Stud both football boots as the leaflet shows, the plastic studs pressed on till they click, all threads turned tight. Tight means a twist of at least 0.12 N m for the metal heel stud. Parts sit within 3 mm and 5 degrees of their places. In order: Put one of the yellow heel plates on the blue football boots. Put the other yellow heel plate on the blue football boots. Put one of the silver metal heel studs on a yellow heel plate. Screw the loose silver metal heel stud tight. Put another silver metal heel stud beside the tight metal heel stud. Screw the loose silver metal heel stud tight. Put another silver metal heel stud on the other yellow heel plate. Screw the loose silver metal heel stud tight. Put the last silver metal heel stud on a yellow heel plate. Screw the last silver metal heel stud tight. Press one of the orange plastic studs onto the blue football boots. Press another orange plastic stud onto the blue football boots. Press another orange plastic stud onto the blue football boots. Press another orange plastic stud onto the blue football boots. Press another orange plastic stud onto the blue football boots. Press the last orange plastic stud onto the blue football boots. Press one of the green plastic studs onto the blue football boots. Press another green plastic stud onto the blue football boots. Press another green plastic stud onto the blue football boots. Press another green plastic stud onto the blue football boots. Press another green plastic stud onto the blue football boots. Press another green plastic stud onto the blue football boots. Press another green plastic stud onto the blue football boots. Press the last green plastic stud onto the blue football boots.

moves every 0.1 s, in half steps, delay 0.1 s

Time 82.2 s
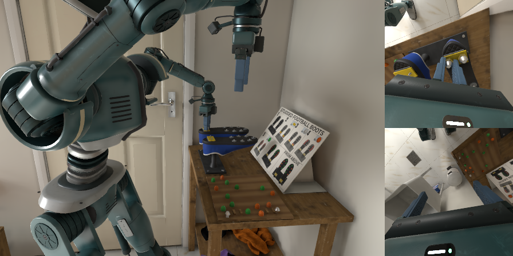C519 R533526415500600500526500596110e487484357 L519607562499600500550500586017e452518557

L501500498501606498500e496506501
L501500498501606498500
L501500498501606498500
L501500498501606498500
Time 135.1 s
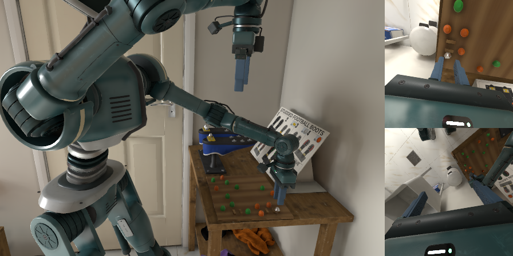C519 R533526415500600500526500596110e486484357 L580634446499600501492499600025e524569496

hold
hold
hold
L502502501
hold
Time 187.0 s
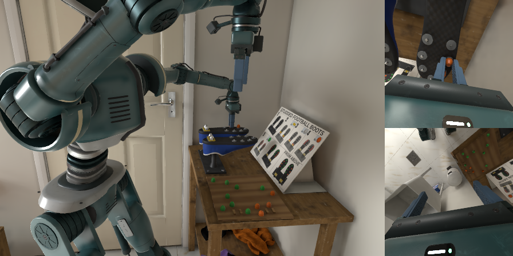C519 R532526414501600501526499596110e487484357 L552608579501600500486500599017e483536554

hold
L499514502
L499496502
L500492500
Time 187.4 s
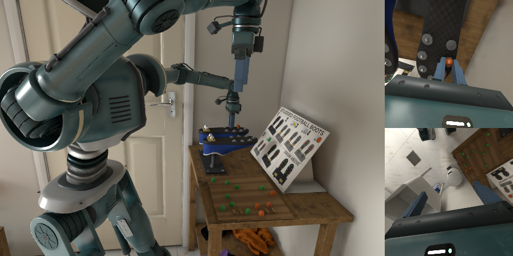C519 R533526414500600500526499596110e486484357 L552608579500600500487500599016e483536554

hold
hold
hold
L499492502500500500512
hold
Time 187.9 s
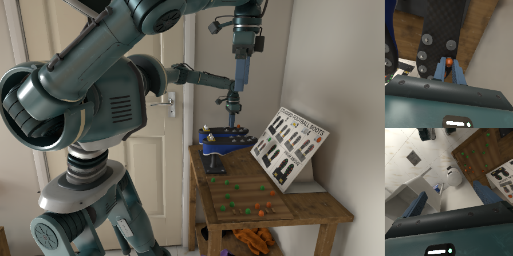C519 R533526415500600500526500596110e486484357 L552608579500600500487500599016e483536554

hold
hold
L501500498
L499480498
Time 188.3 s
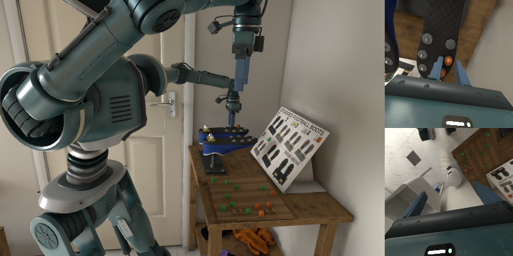C519 R533526415500600500526500596110e486484357 L552607579500600500487500599028e483535554

L500460492
L511454464
L521460429
L525472409
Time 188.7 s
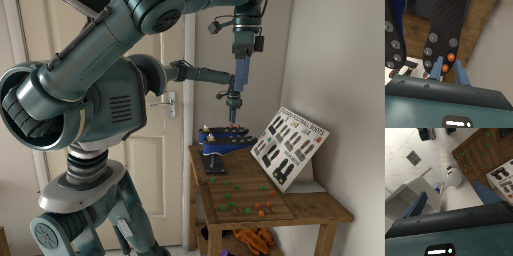C519 R533526415500600500526500596110e486484357 L553600575500600500487500599028e482532554

L528480400
L529490396
L529498396
L529504394
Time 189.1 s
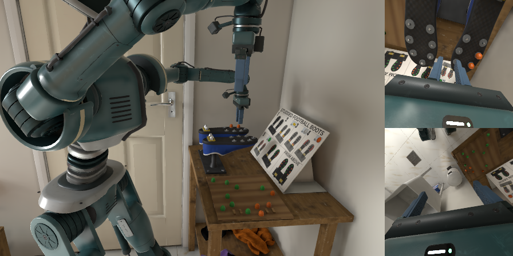C519 R533526415500600500526500596110e486484357 L559595557500600500487500599028e484536554

L529510394
L529516396
L530522398
L530528398e548542458
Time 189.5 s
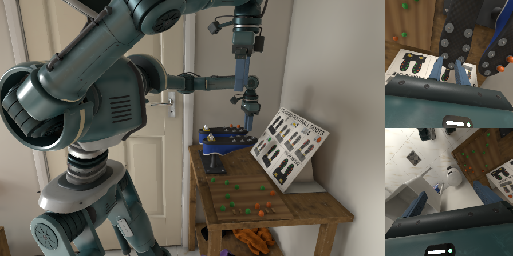C519 R533526415500600500526500596110e486484357 L566597531500600500487500599028e493548548

L528532400
L527538402
L527544404
L527550408
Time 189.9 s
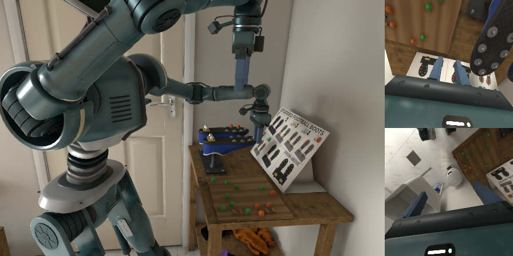C519 R533526415500600500526500596110e486484357 L573603508500600500487500599028e504557538

L527556410
L526562414
L524568419
L519572429
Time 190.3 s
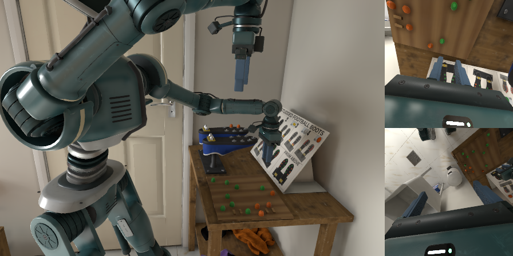C519 R533526415500600500526500596110e486484357 L579616488500600500487500599028e513566523

L516570438
L513560458
L507546477
L503526490
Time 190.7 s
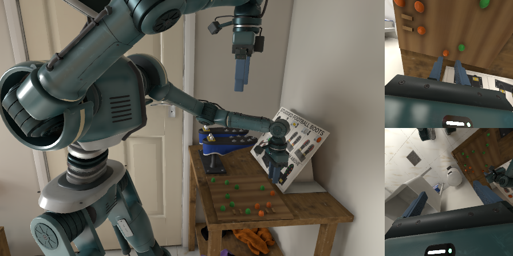C519 R533526415500600500526500596110e486484357 L583629475500600500487500599028e517572511

hold
hold
L500514500
L500530500
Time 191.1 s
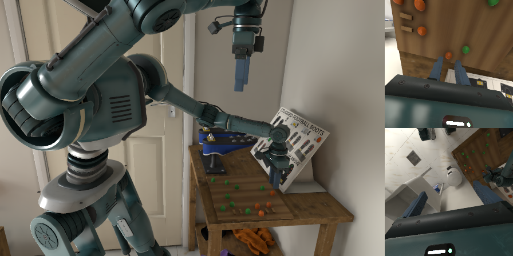C519 R533526415500600500526500596110e487484357 L583634474500600500487500599028e517573509

L500538500499500502500
L500536500
L500524500
L500512500
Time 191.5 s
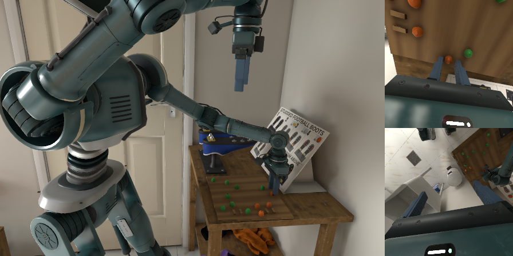C519 R533526415500600500526500596110e487484357 L583641474499600500487500599028e517575507

L500506500
hold
hold
L500500500500500500472
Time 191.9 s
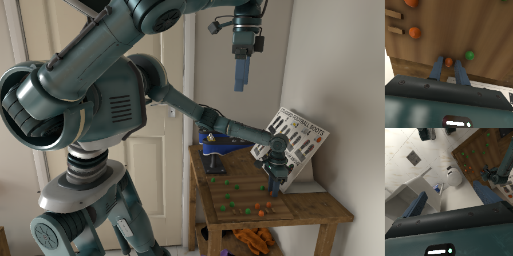C519 R533526415500600500526500596110e487484357 L583643473500600500487500599028e516576506

hold
hold
hold
hold
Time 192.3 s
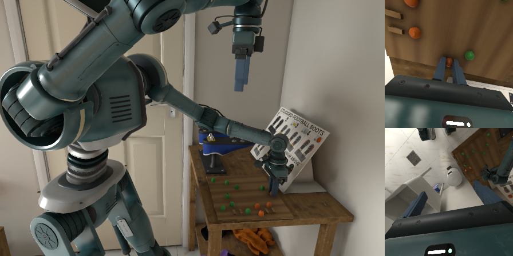C519 R533526415500600500526500596110e487484357 L583643473500600500487500599016e516576506

hold
L499480502
L498458508
L493438523
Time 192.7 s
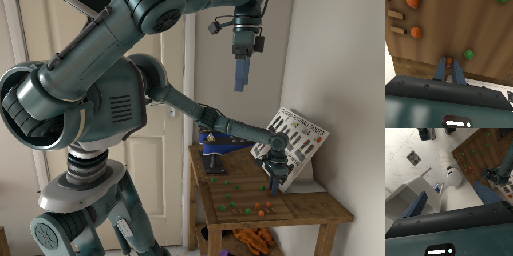C519 R533526415500600500526500596110e487484357 L583640474500600500487500599016e516575507

L485428537e490474555
L478424552e484468566
L475424563500500500500
L473428569
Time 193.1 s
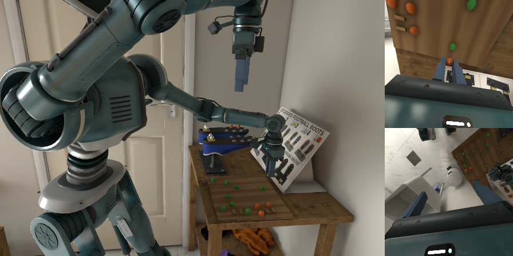C519 R533526415500600500526500596110e486484357 L580626481500600500487500599016e514570518

L473432571
L471438575
L468444578
L467448582
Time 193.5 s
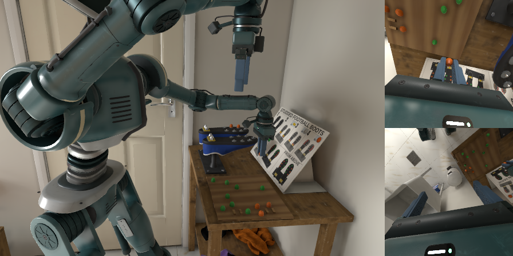C519 R533526415500600500526500596110e486484357 L573610499501600500487500599016e507563532

L468452586
L467458588
L466462588
L465468590
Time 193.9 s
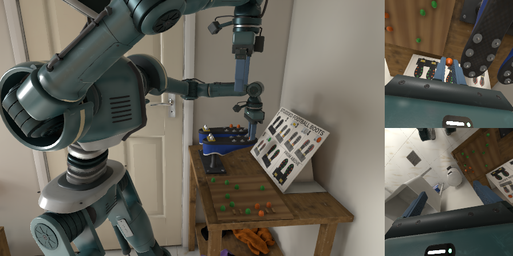C519 R533526415500600500526500596110e486484357 L566600519500600500487500599016e497553544

L466474592
L466478594
L466482594
L463490595
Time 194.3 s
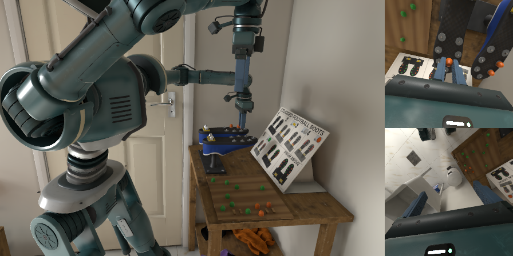C519 R533526415500600500526500596110e486484357 L558594539500600500487500599016e485537553

L463494595
L465500596
L465508596
L467516590
